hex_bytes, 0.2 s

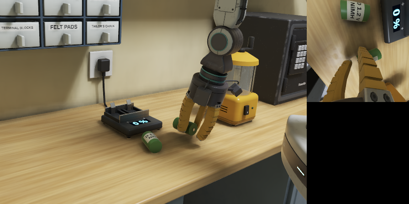R 122 340 822, -19 97 13, -61 -22 76, 36. Camera 371, 2 31 95, 100 -6 0

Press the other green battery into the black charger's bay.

8868FB68B7E28177EAF85
